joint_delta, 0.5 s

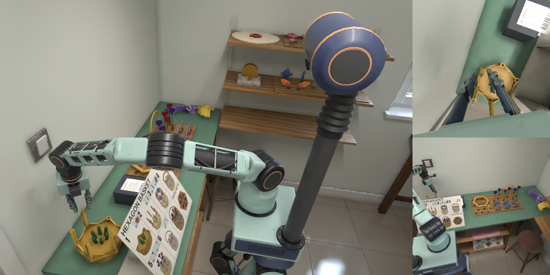R joints -36 61 -49 69 37 61 46, 670 82 173, 11 -15 -98, -82 -57 0, 34. Torso joints 381. Base. Camera 141 705 970, 10 -83 -55, -99 -15 6

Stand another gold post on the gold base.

R526421448656504472472500 B500500500
